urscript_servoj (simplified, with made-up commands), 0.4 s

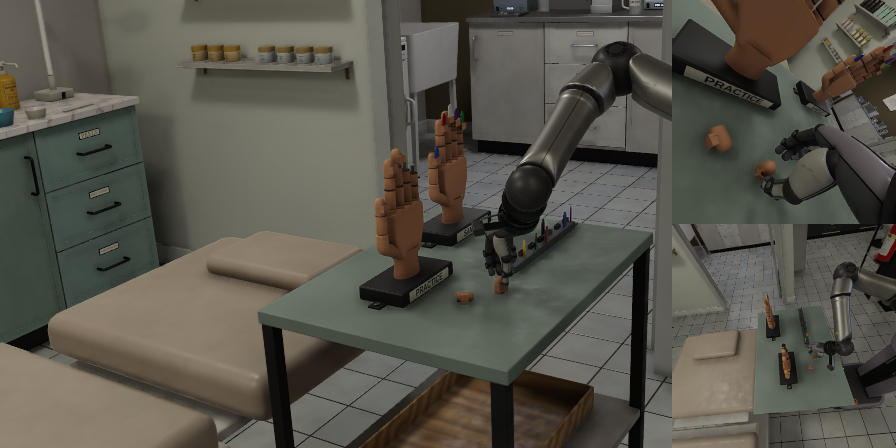R joints 112 27 56 120 -111 -86 137, 445 -69 893, 0 0 -100, 73 -68 0, 32, tips 13 18 104, 20 62 105, 6 63 105, -9 34 55. Torso joints 755. Base. Camera -180 1204 1468, 57 -76 -31, -81 -58 -8
servoj([1.9553, 0.4663, 0.9803, 2.0934, -1.9419, -1.5091, 2.3906])
rq_move(154)
set_thumb([0.013, 0.018, 0.104])
set_index([0.020, 0.062, 0.105])
set_middle([0.006, 0.063, 0.105])
set_ring([-0.009, 0.034, 0.055])
set_torso([0.755])
set_base([0.000, 0.000, 0.0000])

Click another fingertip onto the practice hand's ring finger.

servoj([1.9604, 0.4842, 0.9478, 2.1439, -2.0372, -1.4296, 2.3047])
rq_move(144)
set_thumb([0.013, 0.015, 0.104])
set_index([0.020, 0.063, 0.105])
set_middle([0.006, 0.063, 0.104])
set_base([0.000, 0.000, -0.0005])
